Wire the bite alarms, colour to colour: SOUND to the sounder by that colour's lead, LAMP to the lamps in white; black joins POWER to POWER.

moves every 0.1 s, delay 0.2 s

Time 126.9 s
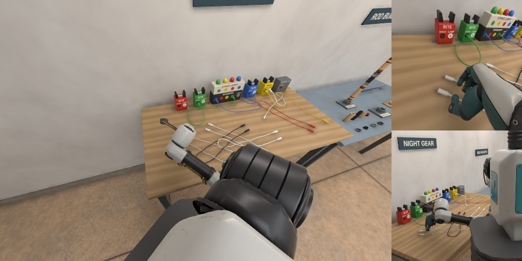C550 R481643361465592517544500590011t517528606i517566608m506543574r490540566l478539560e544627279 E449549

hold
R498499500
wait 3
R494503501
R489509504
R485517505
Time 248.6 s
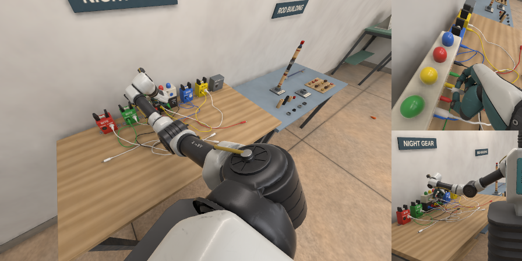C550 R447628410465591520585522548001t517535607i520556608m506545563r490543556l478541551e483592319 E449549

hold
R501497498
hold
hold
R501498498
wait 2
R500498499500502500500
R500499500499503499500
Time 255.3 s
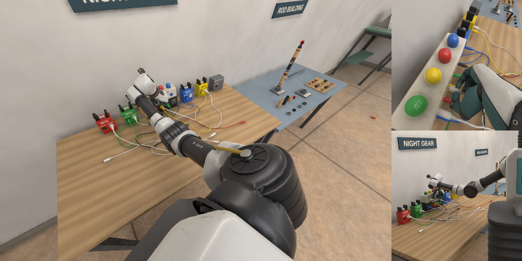C550 R445628412461590521581522554000t518535605i519557607m506543572r490540564l479540557e484593319 E449549

Rt500507497i501492496m500500497l501501498
Rt500505498i499492496m500500497r500500497l500500498
Rt501507497i498491495m500500497l500500498
Rm500500497r500501497l500500498
Rm500500497l500501498
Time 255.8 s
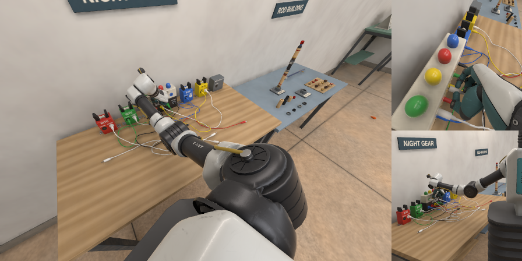C550 R445628412461590521581522553000t517535606i519557608m506543567r490540560l479541554e484593319 E449549

R500498499500501500500t502511494i501488492m500501498
R498498500499503499500t502515491i502484489r500501499
R496498502499505499500t502516491m500501499
R494497503499506499500t503518489i501482487m500501499r499501499
R494498504500505499500t505520488i504480485r499501499
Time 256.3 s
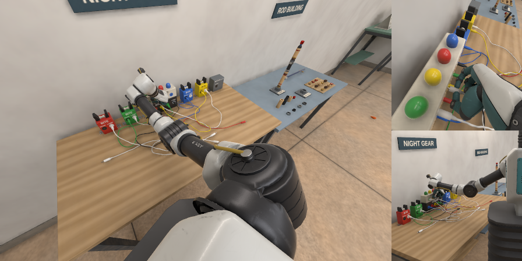C550 R445628412463590521583522551000t517535606i520557608m506544564r490542557l478541552e483592319 E449549

R494497506500503500500t506522486i505478483l500500499
R495497507t506521487r500501499
R495497506t505521487i505478484
Rt505521486
hold
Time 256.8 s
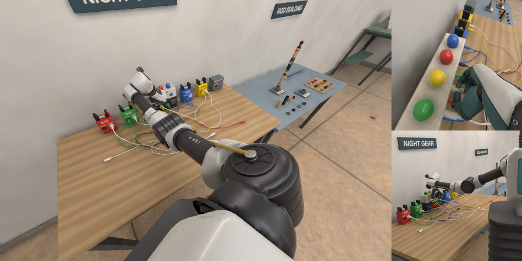C550 R443628414465591522586522546000t515536605i519557608m506545563r490543556l478542551e479585322 E449549

hold
R499498501t503511494i503488493
R500498499500500500500t500499500i500499500
R501498498t500498500i500502500
Rt500495502i500504500
R502494496t501492501i499509500m500499503r500499502l500499501
R505488493500498500500t502492501i499509500m500499507r500497503l501498505
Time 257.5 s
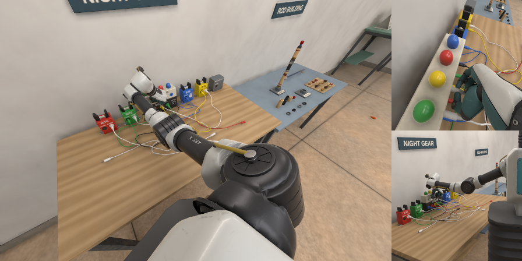C550 R444627414464591523586522546002t515535605i518558608m506545563r490543556l478541551e479586321 E449549

R511482485500493500500t502497500i499504500m500498507r500498506l500499504
R515481477499487500500m500500506r500499504l500499503
R516482472499479500500t501502500m500500505l501499504
R515484471499472500500r500500502l501499504
R514487472499467499500r500500502
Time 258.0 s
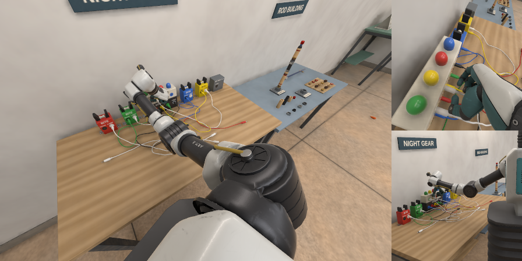C550 R447623409463591519582522553013t517527606i517566608m506543571r490540561l478540555e485594319 E449549

R512489473499465498500r500500502
R509491474500464498500r500500502l500500501
R508492474501464498500r500500502
R507493475502464497500r500500502
R507493475503464497500
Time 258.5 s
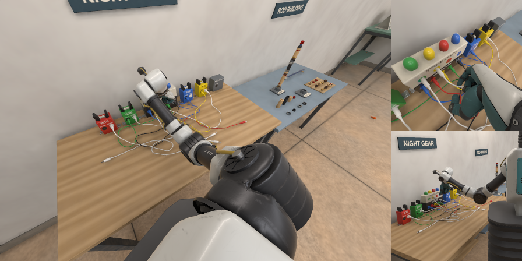C550 R453618396460592498545522586011t517529606i517566608m506543574r490540564l478539559e502607317 E449549

R507494475503464497500
R507495474503464497500
R506496472504463497500
R506496471504464497500
R507496470503464498500
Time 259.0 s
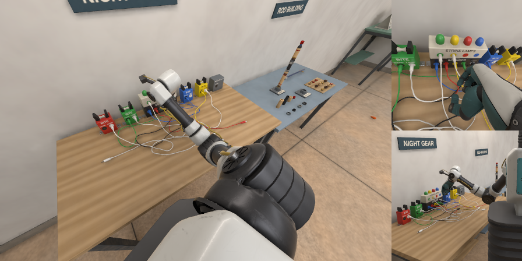C550 R457616383472594481490517598011t517529606i517566608m506543574r490540566l478539559e520609318 E449549

R507496470503465499500
R508497469502467500500
R508497469501470501500
R509497473500478501500
R507497480499486502500
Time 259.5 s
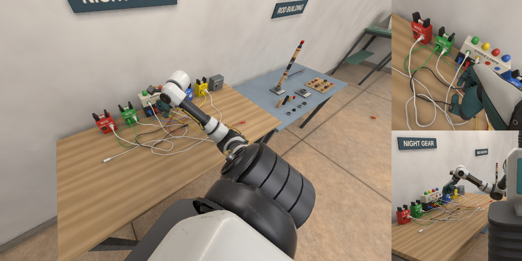C550 R460615369489596475437512577011t517529606i517566608m506543574r490540566l478539559e539605321 E449549

R504497488
R501498495
R499498498499500501500
hold
hold
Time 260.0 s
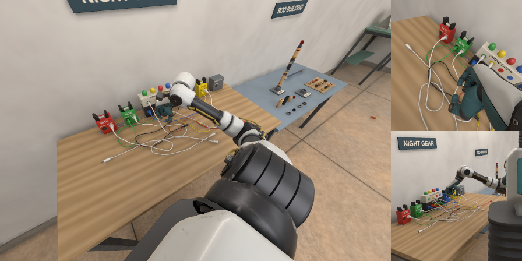C550 R463614361493596473421511561011t517529606i517566608m506543574r490540566l478539559e551597324 E449549

hold
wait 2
R499499500
hold
R499499500
hold
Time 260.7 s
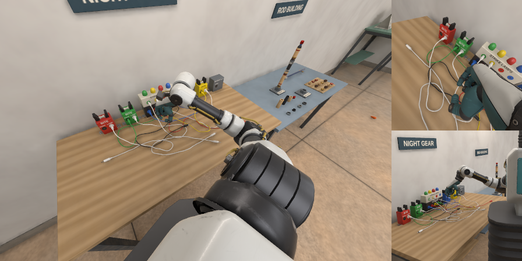C550 R464614361492596472421511561011t517529606i517566608m506543574r490540566l478539559e552596324 E449549

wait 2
B499498504
B496494511
B493489520
R501499500 B490483529
B487478537
